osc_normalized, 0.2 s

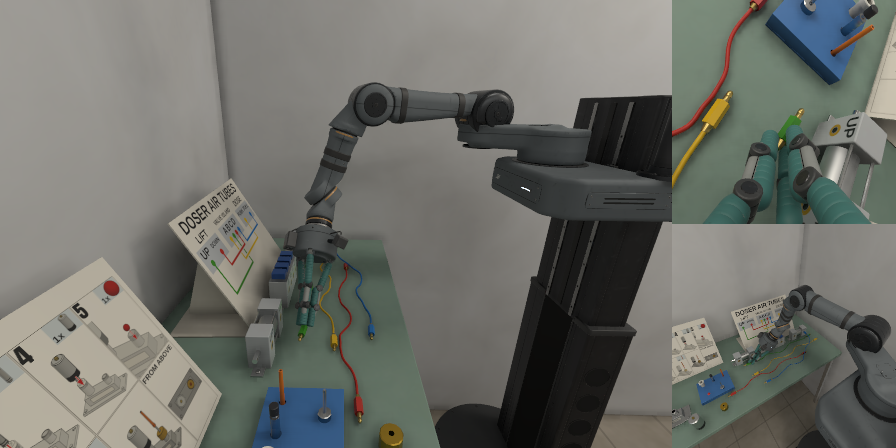R 616 205 56, 9 67 -73, 11 73 68, 10. Base. Camera 540 780 477, 2 -94 -34, -100 -2 1

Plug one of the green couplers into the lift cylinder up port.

[-0.015, 0.044, 0.007, -0.006, 0.002, -0.226, 1.00, 0.000, 0.000, 0.000]
